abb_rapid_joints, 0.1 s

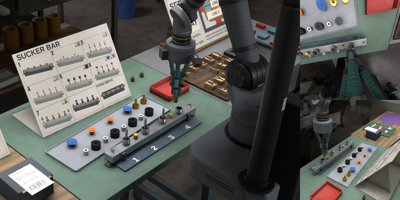R joints 47 -40 19 127 -10 40 -50, 452 -149 133, 0 0 -100, 54 -84 0, 6. Torso joints 822. Camera -469 1064 1046, 55 -64 -53, -74 -67 5
MoveAbsJ [47.0,-40.0,18.7,126.7,-10.0,39.9,-50.5], vmax, fine, tool0;
g_MoveTo 6.0;
Set_torso [822.2];

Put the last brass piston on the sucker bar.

MoveAbsJ [48.4,-40.0,19.1,129.0,-9.8,37.3,-50.8], vmax, fine, tool0;
g_MoveTo 0.2;
